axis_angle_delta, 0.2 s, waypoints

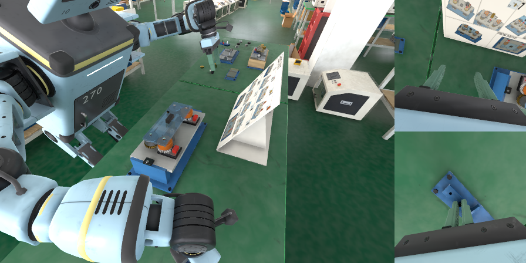R 646 -350 28, 0 1 -100, 87 -49 0, 8. L 478 328 197, 31 0 -95, 1 -100 0, 68. Base. Camera 683 -446 533, -25 68 -69, 93 36 2

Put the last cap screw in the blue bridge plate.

right position: 0.0 0.0 1.3; gripper: 0.0
base: 0.0 0.0 0.0
